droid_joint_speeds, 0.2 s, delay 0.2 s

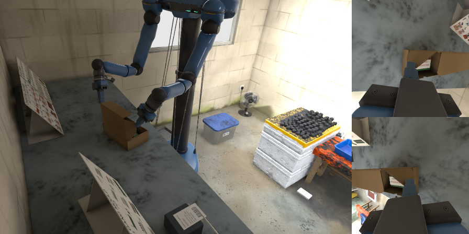R joints 13 18 96 25 -96 4, 597 -239 1041, 35 35 -87, -11 -91 -41, 0. L joints -2 38 62 28 -90 -14, 682 95 1039, 14 -47 -87, -34 -85 41, 0. Torso joints 813. Base. Camera 1529 714 1739, -77 -36 -52, -46 88 8

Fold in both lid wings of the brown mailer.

[-0.16, 0.13, -0.19, -0.05, 0.12, 0.11, 1.00, -0.14, 0.13, -0.23, -0.02, 0.16, 0.07, 1.00, 0.000, 0.000, 0.000, 0.00]
